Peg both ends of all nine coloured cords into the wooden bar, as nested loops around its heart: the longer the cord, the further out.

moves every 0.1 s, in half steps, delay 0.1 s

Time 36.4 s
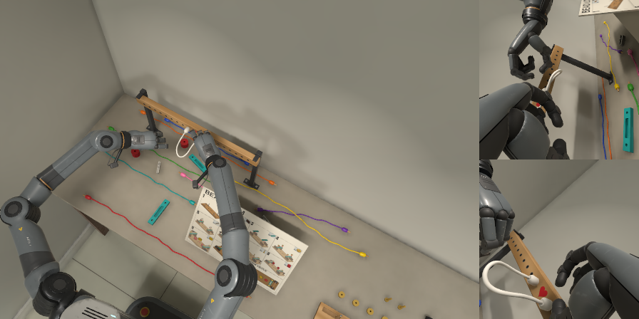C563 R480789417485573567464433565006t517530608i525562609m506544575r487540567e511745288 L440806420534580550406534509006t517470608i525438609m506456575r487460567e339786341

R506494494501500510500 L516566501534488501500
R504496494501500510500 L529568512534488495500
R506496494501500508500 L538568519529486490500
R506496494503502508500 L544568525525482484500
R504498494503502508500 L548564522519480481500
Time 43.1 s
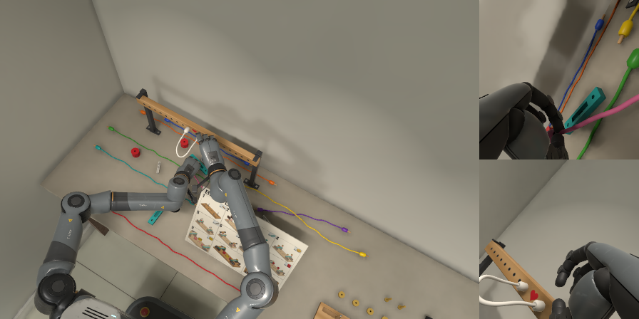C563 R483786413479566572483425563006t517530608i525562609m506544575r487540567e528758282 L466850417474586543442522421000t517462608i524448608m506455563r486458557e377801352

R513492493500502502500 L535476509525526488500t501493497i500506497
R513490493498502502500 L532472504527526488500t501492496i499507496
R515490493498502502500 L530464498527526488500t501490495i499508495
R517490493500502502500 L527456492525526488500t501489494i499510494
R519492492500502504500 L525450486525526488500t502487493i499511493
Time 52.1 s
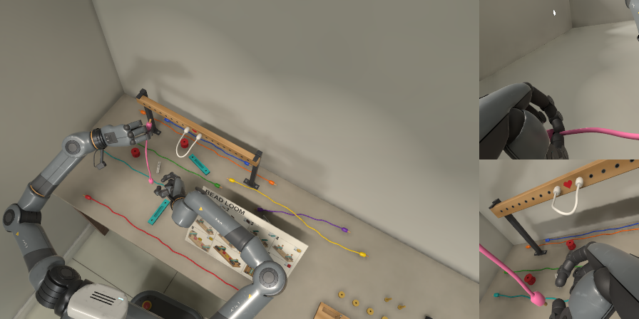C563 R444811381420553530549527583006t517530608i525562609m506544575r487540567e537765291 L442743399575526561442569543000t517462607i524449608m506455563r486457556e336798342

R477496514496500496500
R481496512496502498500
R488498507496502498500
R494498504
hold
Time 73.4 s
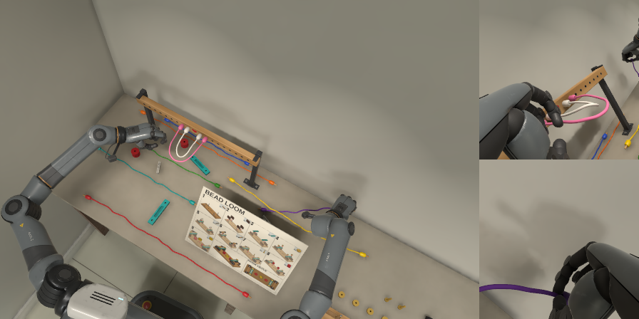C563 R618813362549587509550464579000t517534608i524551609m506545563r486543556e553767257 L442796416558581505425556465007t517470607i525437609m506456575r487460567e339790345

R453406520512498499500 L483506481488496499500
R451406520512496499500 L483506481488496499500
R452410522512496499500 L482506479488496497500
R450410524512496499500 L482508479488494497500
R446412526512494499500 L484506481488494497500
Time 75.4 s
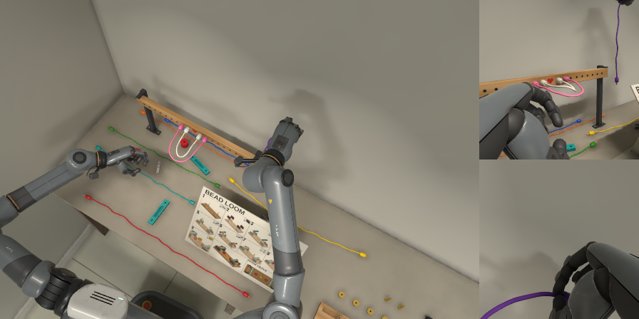C563 R549723390550567554524429566000t517534608i524551609m506545563r486543556e540742267 L428804394567572480440536428007t517470607i525437609m506456575r487460567e320778324

R412442505508490493500 L493508487486496499500
R410442501507488491500 L493506487486494499500
R408448497505488492500 L493506487486494499500
R405452493505488492500e473472508 L495506486484494501500
R405458491505488492500 L497506486484494501500
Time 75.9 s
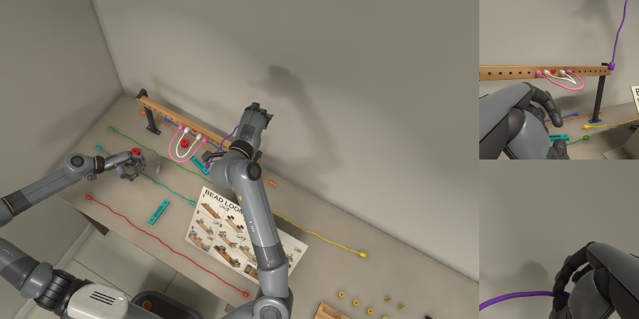C563 R524707391548560564512424563000t517534608i524551609m506545563r486543556e533736271 L426806390569568474445525421007t517470607i525437609m506456575r487460567e319773320

R403464489505486492500 L497506488484494501500
R401472486505486490500 L497506488484494501500
R398480484505486490500 L499504488484492501500
R396490484503486488500 L499506488482492501500
R397502486503486488500 L499504490482492501500
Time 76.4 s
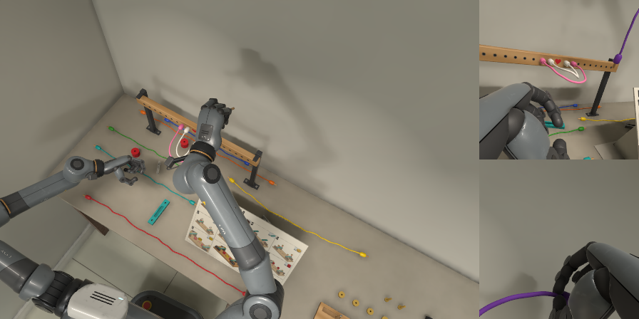C563 R496699387545552572496420560000t517534608i524551609m506545563r486543556e527729273 L425808386570564468450512414007t517470607i525437609m506456575r487460567e320767318

R397516486503484488500 L501502492482492503500
R403530489501484488500 L503504492482492503500
R409542493499484488500 L505504490482494505500
R419552496499484488500 L507504489482496505500
R436554501499488490500 L511506489484496503500
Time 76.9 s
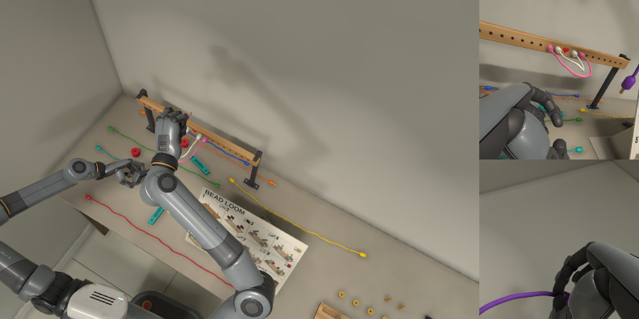C563 R471705385541547579480421557000t517534608i524551609m506545563r486543556e521727276 L426809384570561463455497411007t517470607i525437609m506456575r487460567e320766317

R450554506499490492500 L508504493488496503500e508484503
R454556508499490492500e497504508 L498498498490494503500e508472497
R456558507500490494500 L498496498490492503500
R462552507498492494500 L500494498490492503500
R476538506498496496500 L502500498494496502500e514470497
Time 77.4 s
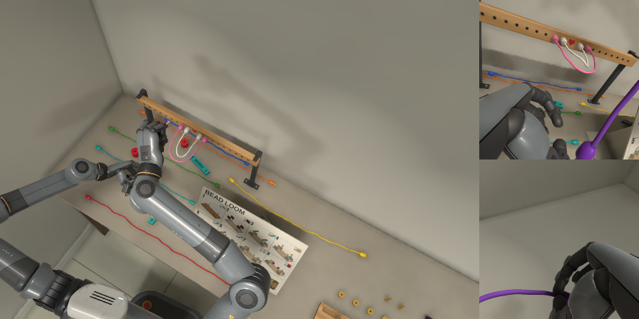C563 R455721387536543583466423555000t517534608i524551609m506545563r486543556e519728280 L427809382571558459461484409007t517470607i525437609m506456575r487460567e323759318

R490522505500498498500
L502500498
L500500498500500500500
R498498498
hold
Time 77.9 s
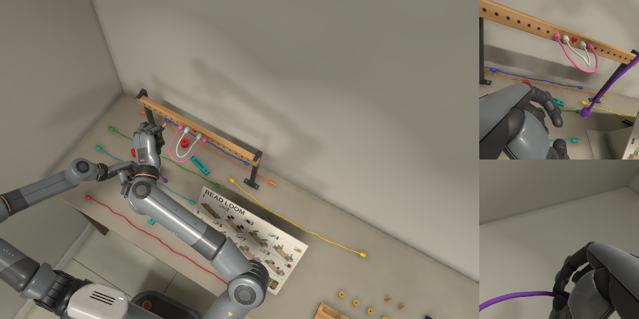C563 R453725388535543583464424554000t517534608i524551609m506545563r486543556e518729282 L427810382571557459462482409007t517470607i525437609m506456575r487460567e324755317

hold
hold
hold
hold
hold
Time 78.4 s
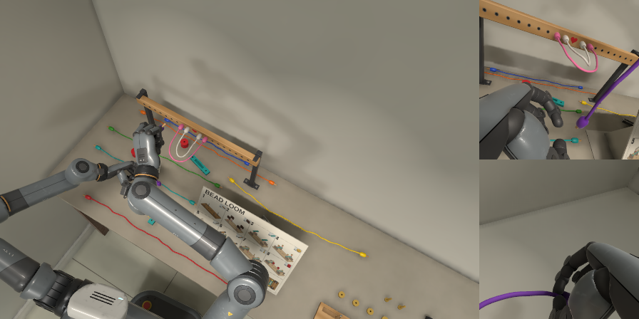C563 R452725388535543583464424554000t517534608i524551609m506545563r486543556e517729282 L427810382571557459462482409007t517470607i525437609m506456575r487460567e324755317

hold
hold
hold
hold
hold
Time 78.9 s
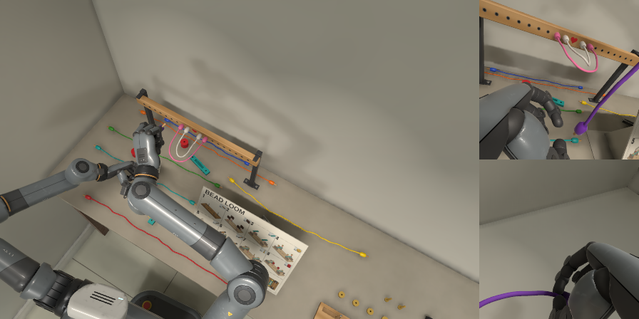C563 R452725388535543583464424554000t517534608i524551609m506545563r486543556e517729282 L427810382571557459462482409007t517470607i525437609m506456575r487460567e324755317

hold
hold
hold
hold
hold
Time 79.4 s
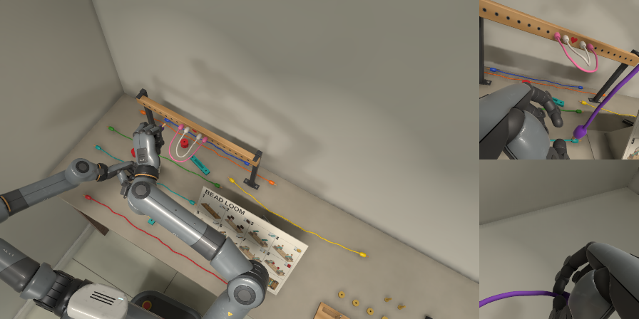C563 R453725388535543583464424554000t517534608i524551609m506545563r486543556e517729282 L427810382571557459462482409007t517470607i525437609m506456575r487460567e324755317

hold
hold
hold
hold
hold
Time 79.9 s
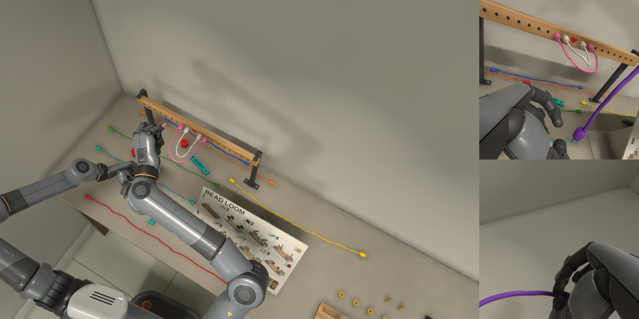C563 R453725388535543583464424554000t517534608i524551609m506545563r486543556e517729282 L427810382571557459462482409007t517470607i525437609m506456575r487460567e324755317

hold
hold
hold
hold
L506498500
L512498499502500502500e512486505
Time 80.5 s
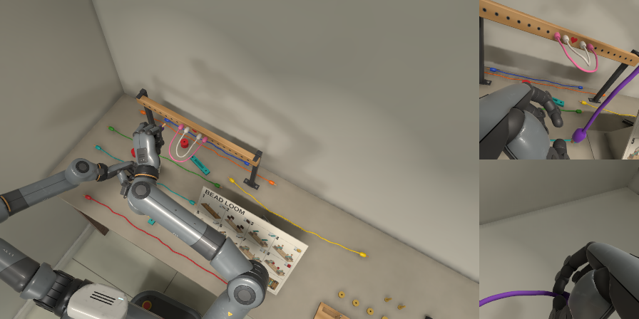C563 R452725388535543583464424554000t517534608i524551609m506545563r486543556e517729282 L427810382571557459462482409007t517470607i525437609m506456575r487460567e324755317

L518498499504500504500e518476505
L524496498504500504500
L522496498
L516498497502500502500
R500500500 L508500499
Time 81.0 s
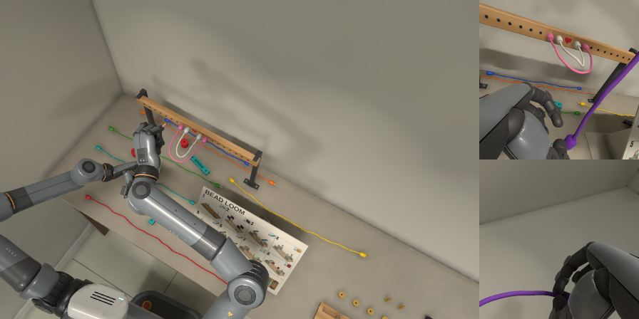C563 R453725387535543583464424554000t517534608i524551609m506545563r486543556e517729282 L433809381569560460462483409007t517470607i525437609m506456575r487460567e328751319

hold
hold
hold
L505500492e502494498
L511500485500500498500e502492496
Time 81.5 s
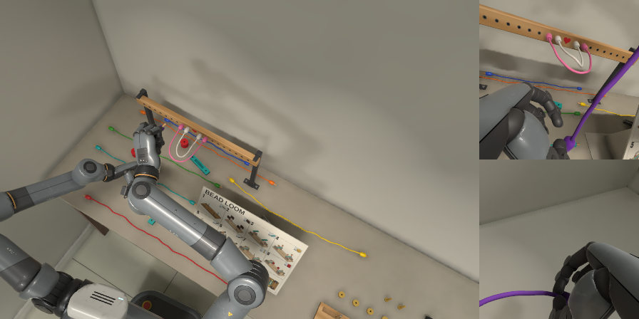C563 R453725388535543583464424554000t517534608i524551609m506545563r486543556e518729282 L433809381569561460462483409007t517470607i525437609m506456575r487460567e329750319

L515500485e504492498
L517500487e506492502
Le504494502
L504500498
hold
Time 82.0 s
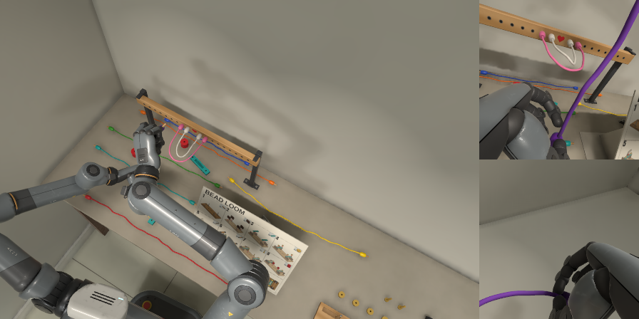C563 R453725387535543583464424554000t517534608i524551609m506545563r486543556e518728282 L437809378569560460462484409007t517470607i525437609m506456575r487460567e330748319

hold
Lt500498500i500503500
Lt500496500i500505500
Li500505500
Lt500497500i500505500
Lt500497500i500505500
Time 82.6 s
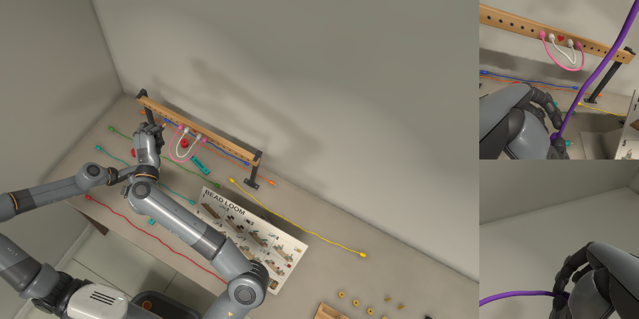C563 R453725388535543583464424554000t517534608i524551609m506545563r486543556e518728282 L437809378569560460462484409002t517467608i525441609m506456575r487460567e330748319

Lt500497500i500505500
L500500500t500497500i500505500
Lt500501500i500505499
Li500506498
Lt500497499i500503498
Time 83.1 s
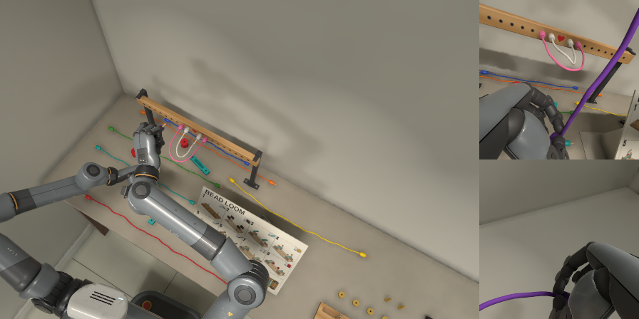C563 R453725388535543583464424554000t517534608i524551609m506545563r486543556e518728282 L437809378569560460462484409000t517465608i524447610m506456575r487460567e330748319

Lt501494498i500504497m500500498r500500498e504494498
Lm500500497r500500497
Lm500500497
Lm500500497r500500497e504494498
Lm500500497r500500497
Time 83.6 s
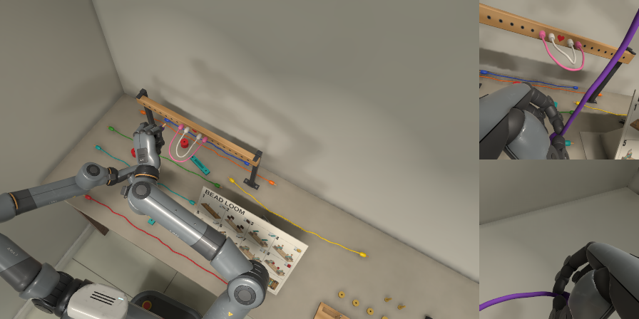C563 R453725387535543583464424554000t517534608i524551609m506545563r486543556e518729282 L437809378569560460462484409000t517465608i524449609m506456572r487460564e331747319

Lm500500497e504492498
Lt500495498r500499498
Lr500499499
hold
hold
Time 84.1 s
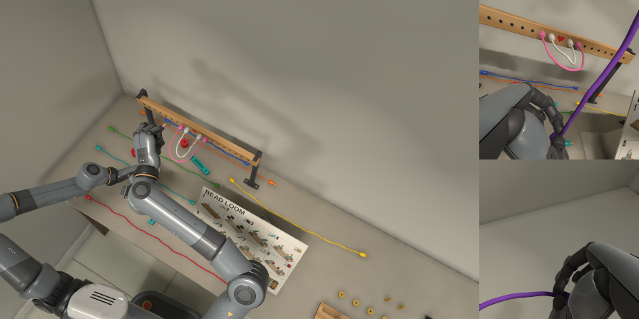C563 R453725387535543583464424554000t517534608i524551609m506545563r486543556e518729282 L437809378569560460462484409000t517465608i524449609m506456569r487459561e332746319

R504506502500498500500 L496498502504502500500e500498498
R508512503498494502500 L492496507510504499500r500500501e496502496
R515524509496490504500 L489492511518506497500e488510495
R521534514494488506500 L483488515524508496500e477522494
R526544520494486506500 L479484520530512498500m500500501e472534496
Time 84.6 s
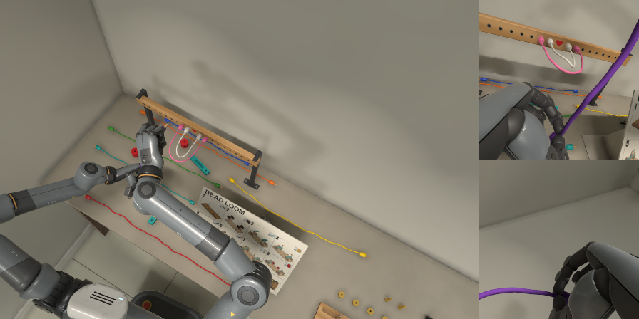C563 R454728389531545584463424554000t517534608i524551609m506545563r486543556e520730282 L435808380569562463460491409000t517464608i524449609m506456569r487459561e331746318

R528552524493482509500 L478484524534514497500
R530554526493480511500 L480484524534514497500
R532556526493480511500 L486484521534516497500
R534558523495482508500 L490486523536516499500
R534560525495482508500 L492488525536516499500e479562512
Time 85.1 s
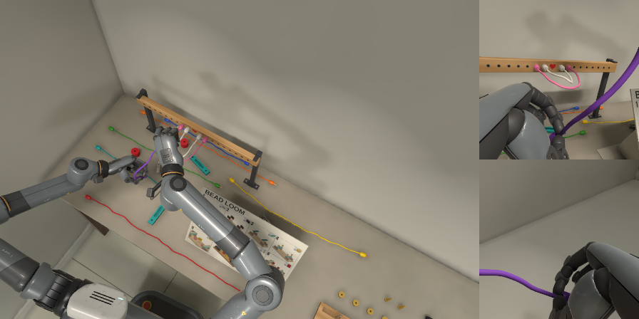C563 R461743395513552585460425552000t517534608i524551609m506545563r486543556e530739281 L429804386567570475448520417000t517464608i524449609m506456570r487459562e323757317

R534562525495482508500 L494488529534516499500e481576519
R536564525493482509500 L500490532534516499500e492574527
R536564525493484509500 L505492536534514501500
R536564523492484507500 L509490537534516503500r500500501
R536562521492486507500 L513488543534516503500
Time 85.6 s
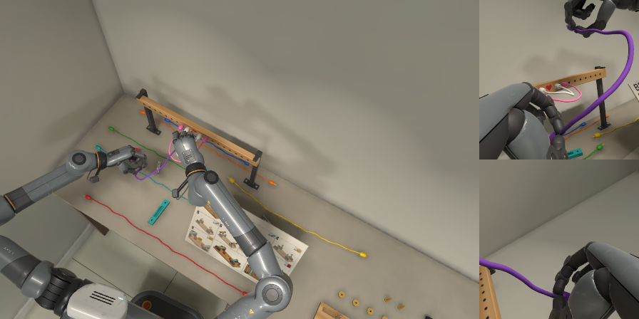C563 R470760402495557582458425550000t517534608i524551609m506545563r486543556e537749281 L429801395564576491437545436000t517464608i524449609m506456570r487459562e320774323

R534558519490486505500 L518488547534516503500m500500501
R529556518488488503500 L520488551537516505500
R527550516488490503500t501509496 L524488554535516505500
R523550514484494501500t501508497 L530486556535516505500
R521546514482496499500 L537484559535516507500
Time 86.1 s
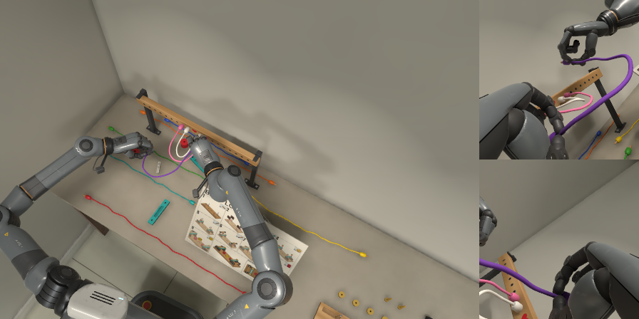C563 R478777407483564575454428552000t517534608i524551609m506545563r486543556e534746282 L434798409560580507427558464000t517464608i524449609m506456570r487459562e328787335

R519544515480498498500t501509496 L541484559533514507500
R517544515478502496500t501508496 L547484559533514507500
R513538511477504494500t501509496 L548486550531514508500
R511534509479504494500t501510495i499491494 L545490543527512508500
R509524507483504493500t501509496i499492495 L534492529519508507500
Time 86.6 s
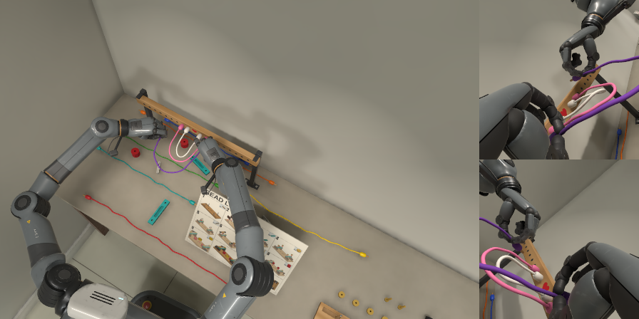C563 R483788411483576562453438563000t517534608i524551609m506545563r486543556e518734288 L444795424557579522420560492000t517464608i524449609m506456570r487459562e346791350

R504516504490504495500t501508496i500493495 L523494516512504505500
L511498507
hold
R500500500
hold
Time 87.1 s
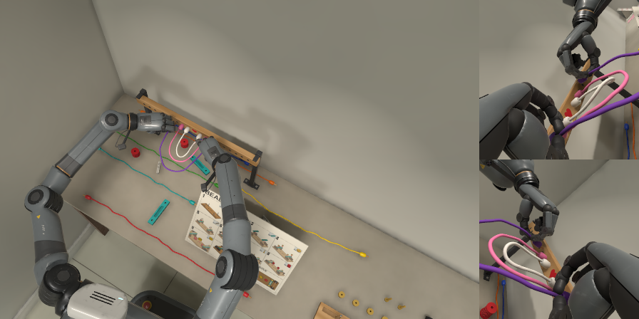C563 R484793412488583554452447570000t517534608i524551609m506545563r486543556e510732291 L451794430555579529417556504000t517464608i524449609m506456570r487459562e354791354

R500502500498500500500
R500506500496500500500 L498504502502498498500
R502510502492502501500 L498510504504496498500
R504516506488502501500 L498514506504494498500
R503518508488500501500 L500514506504492498500
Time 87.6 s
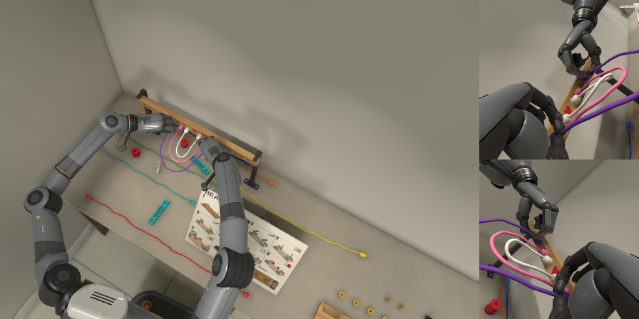C563 R485795412488585552453449572000t517534608i524551609m506545563r486543556e508731292 L451795431555578531418557503000t517464608i524449609m506456570r487459562e353792353

R505512508492500501500 L501512508
R505504508 L505504508
R507500508 L507500508
R507500508 L507500508
R505498510 L507500510
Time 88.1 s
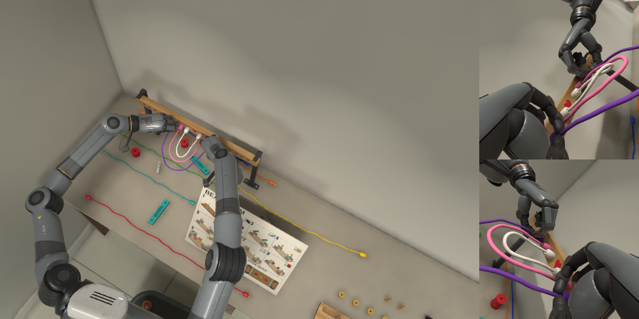C563 R486798414487588546453453575000t517534608i524551609m506545563r486543556e503733296 L451797434554577534418557501000t517464608i524449609m506456570r487459562e353793353

R505496512 L507500512
R509498511t501509496 L505500512
R511500513t501511495i499491494 L507500513
R511502513t501512495i499490494 L507504513
Rt502513494i499489493
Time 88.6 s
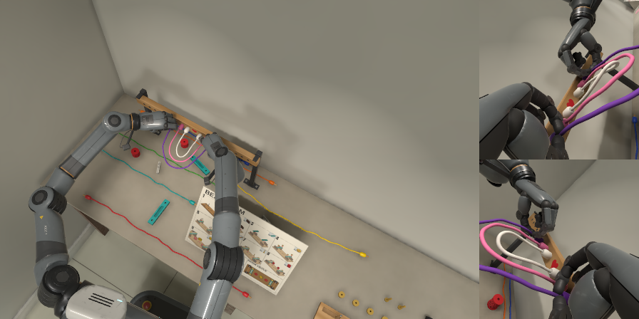C563 R487797416487588546453453575000t517534608i524550609m506545563r486543556e503734297 L452796435555577534418558502000t517464608i524449609m506456570r487459562e356793355

Rt502515493i499488492
Rt502516492i499487490
hold
hold
R513504515 L507506515
R518506521 L512508523
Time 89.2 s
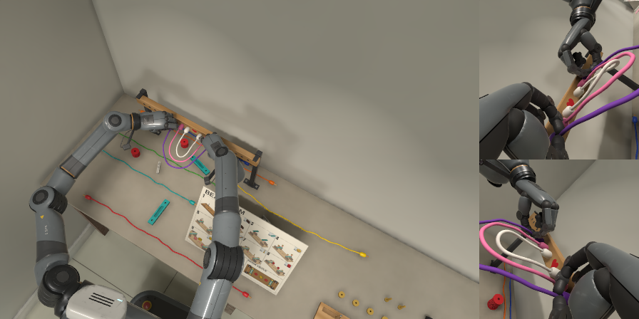C563 R487797416487588546453453575000t517534608i524550609m506545563r486543556e503735297 L453797435555577534418558502000t517465607i524449609m506456570r487459562e357793355

R522508526 L516510529
R527512532 L519514535
R529512532 L517516535
L512512529
R524510524
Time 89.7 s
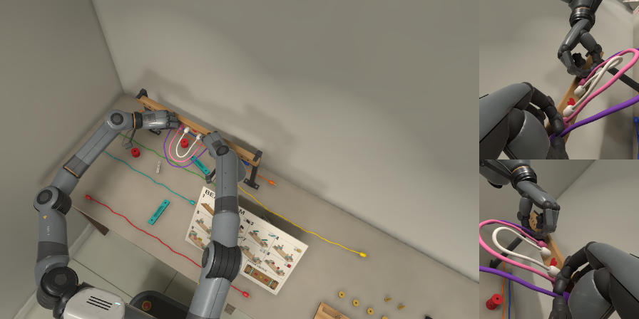C563 R487797417487588546452453575000t517533608i524549609m506545563r486543556e502738300 L454797437555576534418558502000t517467607i524450608m506456570r487459562e361794356

R526510524
hold
hold
R513504509 L503508514
R502500498 L496502500
R502500496 L496502498
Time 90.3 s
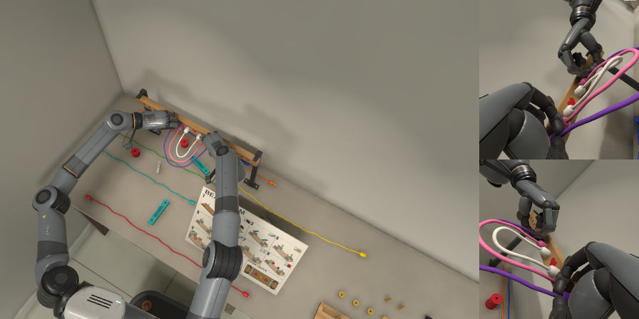C563 R487797417487587547453453575000t517534608i524550609m506545563r486543556e503737299 L454797437555576534418558502000t517466608i524450608m506456570r487459562e360794356

R502500496 L498502498
R502498498 L498500500
L500500500
R500500500i499487491 L498500500t501495498
Rt501511495i499493494m500500503r500499502 Lt501497498i500500499m500500501r500501501
